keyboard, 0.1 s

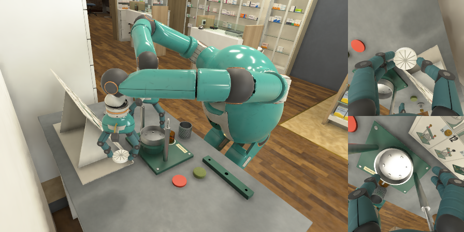R -72 455 697, -1 100 -1, -97 0 23, 112, tips 0 -66 146, 12 63 147, -12 64 147. L -130 451 501, 0 100 0, -100 0 -5, 45, tips 0 31 146, 12 -31 146, -12 -31 146. Base. Camera 590, 4 52 85, 100 -8 0

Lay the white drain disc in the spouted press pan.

R> a25 r1 w12 e7 L> d7 r22 w14 e1 x15
